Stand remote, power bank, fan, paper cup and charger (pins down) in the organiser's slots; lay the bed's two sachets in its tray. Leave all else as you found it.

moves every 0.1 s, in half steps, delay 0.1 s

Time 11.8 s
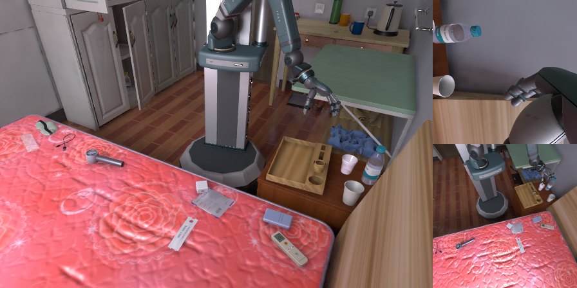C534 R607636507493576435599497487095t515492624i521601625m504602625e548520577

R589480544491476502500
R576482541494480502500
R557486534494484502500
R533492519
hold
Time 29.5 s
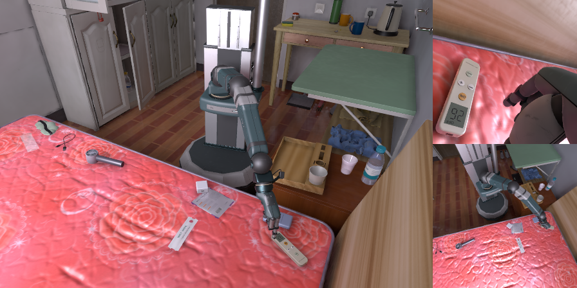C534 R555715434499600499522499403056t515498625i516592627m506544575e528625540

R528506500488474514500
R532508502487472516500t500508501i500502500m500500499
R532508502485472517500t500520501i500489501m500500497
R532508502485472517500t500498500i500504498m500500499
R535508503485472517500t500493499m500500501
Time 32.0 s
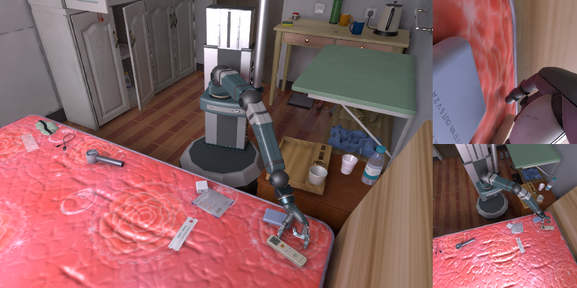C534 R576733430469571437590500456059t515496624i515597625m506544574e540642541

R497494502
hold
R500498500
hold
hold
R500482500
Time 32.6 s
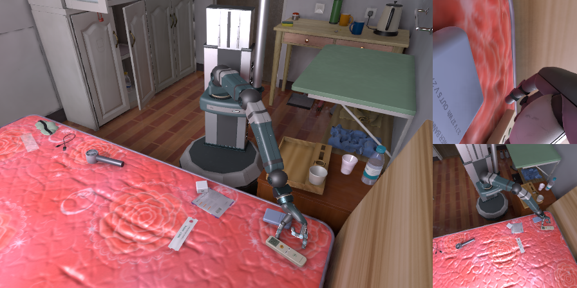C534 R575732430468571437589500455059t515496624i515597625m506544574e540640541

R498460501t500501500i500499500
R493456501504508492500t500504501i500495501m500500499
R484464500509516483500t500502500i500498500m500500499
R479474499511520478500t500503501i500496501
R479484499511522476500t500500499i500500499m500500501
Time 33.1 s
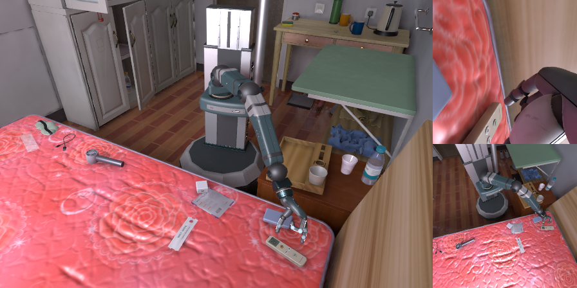C534 R573723431470576442585495448055t515499625i516594626m506544574e539633541

R477494500511524476500t500503500i500496500m501500500
R477492500510524474500t500499499i500501499m500500501
R477492500510524474500t499500500
R476494502511524476500t500501500i500501500
R474494500510524477500
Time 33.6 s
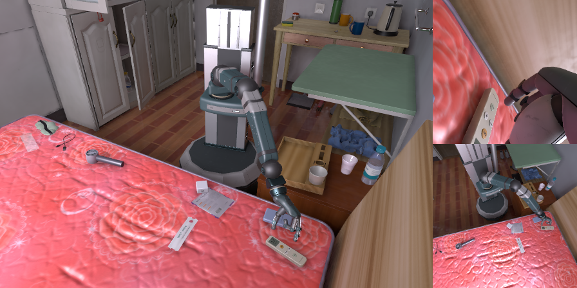C534 R567721431478588457569482429054t515500624i516593625m506544575e535628541

R477492500508524475500t500502500i500498500
R478494502508524475500t500503500i500495500m500500499
R476494502510524477500t500501500i500498500
R476494502510524477500t500501500
R477494503508524475500t500501500
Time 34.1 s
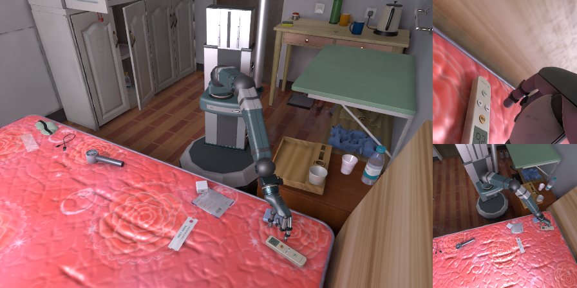C534 R562720432491595469545476414049t515503625i516590625m506544574e532625541

R476494502508524475500
R476494502508524475500t500502500i500499500
R477496503508524475500t500503500i500495500
R477494503507524477500t500501500i500498500m500500501
R475494504507524477500t500505500i500494500m500500499
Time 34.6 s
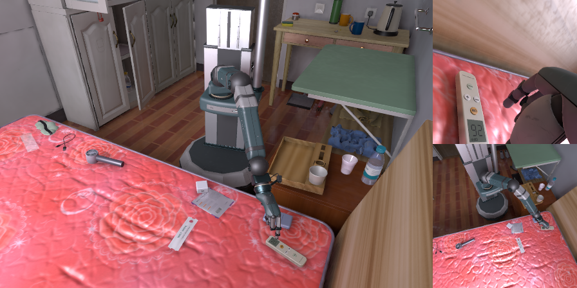C534 R556719433507597477518476405046t515505625i516587625m506544574e528622541

R475496504508524475500t500502500i499500500m500500501
R477496503508526475500
R477494503507524477500i500501500m500500501
R475494504507524477500
R475496504507526477500t499501500i500499500
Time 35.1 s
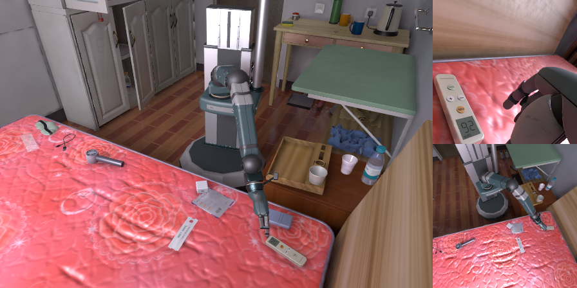C534 R550717434525595480490482402043t516507625i515586625m506544575e525619541

R477496506507526477500t500504500i500496500m500500499
R477496506507524477500t500501500i500498500
R478496505505524478500t500505500i500494500
R478498505505524478500t500501500i500501500
R479498506504522479500i500501500
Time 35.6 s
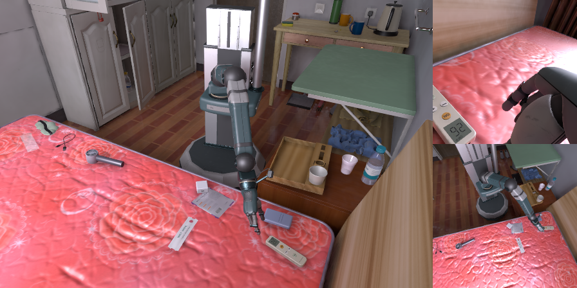C534 R545716436540589478464493407037t515511625i515582625m506544574e522616542

R484496505505518483500t500499500m500500501
R491498502503510490500
hold
R498500501
hold
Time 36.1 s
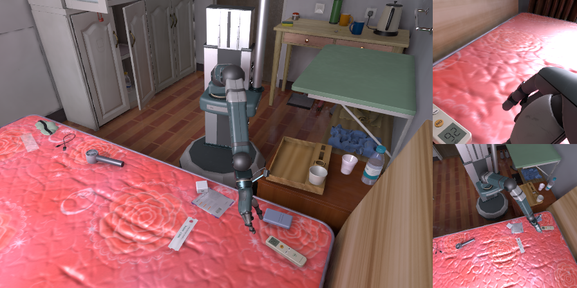C534 R542715436547585475453500412039t515510625i515584625m506544575e520614542

R500500500
R513510494500500497500
R530520486498500494500
R546530481495500491500
R557540478494500489500
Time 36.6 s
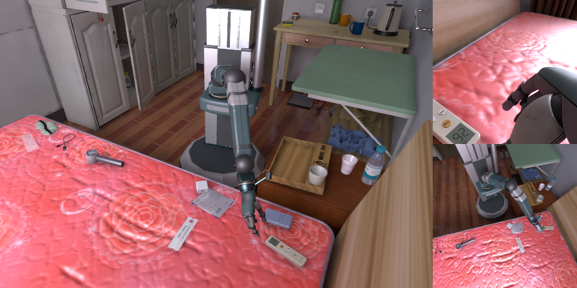C534 R547718434549583474453500412039t515510625i515584625m506544575e522617541

R548546480495500491500
R533548487497500492500
R518546493
R506544498
R500528500499500498500
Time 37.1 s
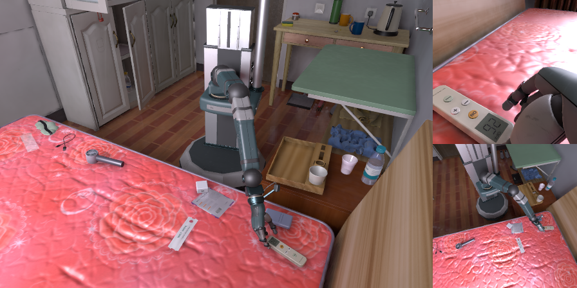C534 R557731430554579472453500412039t515510625i515584625m506544575e526633538

hold
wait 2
Rt500505500i500495500
hold
Ri500495500
Rt500504500i500495500
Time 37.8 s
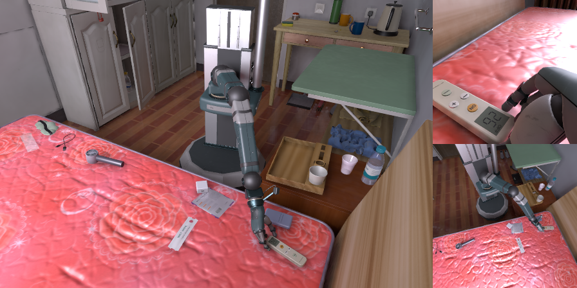C534 R557733430554579471453500412034t516513625i515580625m506544575e527636538

Ri500495500
Rt500504500i500495500
Rt500504500i500495500
Rt500504500i500495500
Rt499502499i500497499m500500499
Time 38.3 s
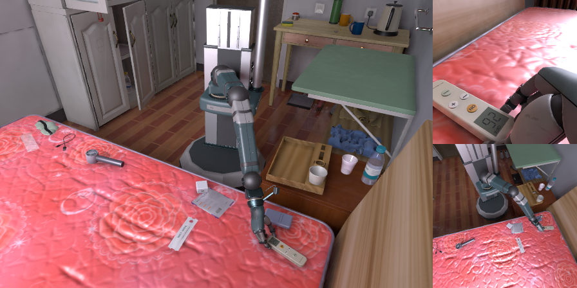C534 R557733430554579471453500412026t516518625i515574626m506544575e527636538

Rt499504499i500496499m500500497
Rt500505499i501495499
Rm500500497
Rm500500497
hold
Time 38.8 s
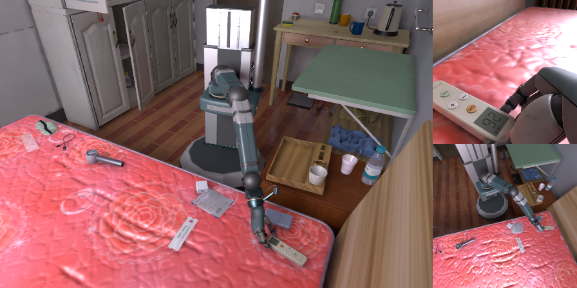C534 R557733430554579471453500412025t515518624i516573625m506544571e527636538

hold
R504478499498502497500
R508458497495504494500
R511446494495504494500
R517446492497504492500
R521444488495502491500
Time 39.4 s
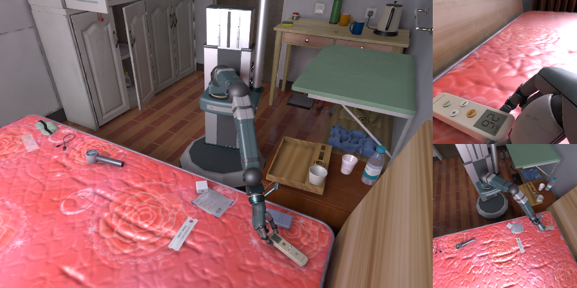C534 R558725430557576468451500413025t515518624i516573625m506544569e527630539

R523448484495502491500
R525454483495502491500
R524462486495500494500
R515478490498500497500
hold
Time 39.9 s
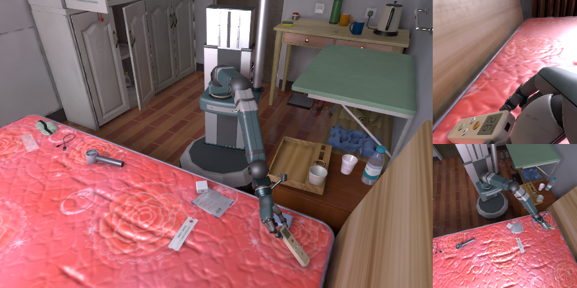C534 R565712426561570464449500414025t515518624i516573625m506544569e529626540

R502500499499500498500
hold
hold
R500496500t502506499i500494499m500500499
R500492500t502511498i500490498m500500498
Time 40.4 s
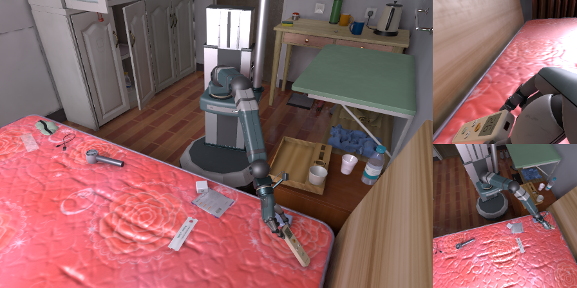C534 R565711425562569463449500414025t515518624i516573625m506544569e529626540

R498476501t502514498i501486497m500500497
R501456502m500500497
R512440511502498499500m500500497
R523436525504496499500m500500497
R536438543507494499500m500501498
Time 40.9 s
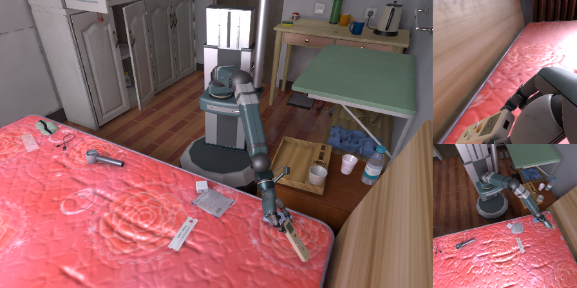C534 R566702426562569464449500414023t516520624i515572625m506544566e529619542

R549444555510494500500
R557448565512492498500
R559450571513492500500
R559450574513492500500
R555450576513492500500
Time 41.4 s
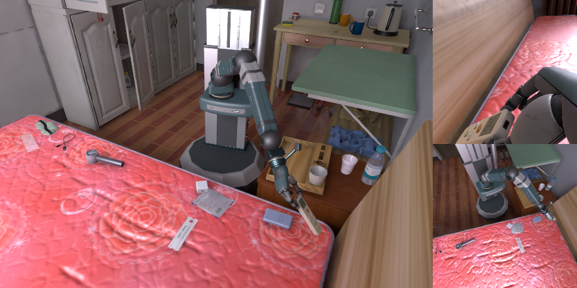C534 R579687442565572474455508411024t516520624i515572625m506545564e533600552

R554450577513492500500
R552450579513492500500
R551450580514492502500
R550452583514490502500t500513498m500500499
R550454585514490502500
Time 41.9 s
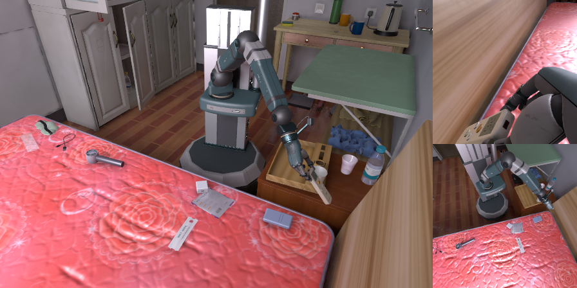C534 R592674463566574487461519410024t516520624i515572625m506545564e535585566

R549458587515490503500
R547464588515490503500
R548468589515490503500
R548474592517490505500
R546480593517490505500
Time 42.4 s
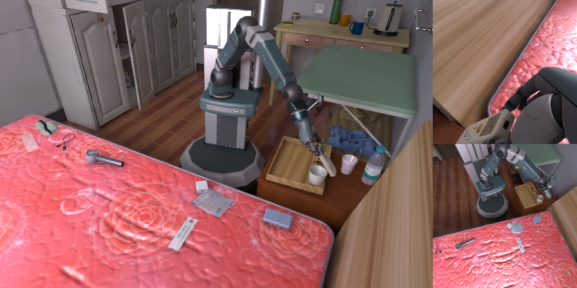C534 R604663487564576503469530410024t516520624i515572625m506545563e536575580

R546488596517490505500
R546496596516490508500
R544506598517488509500
R544514598517488509500
R542524597515490509500
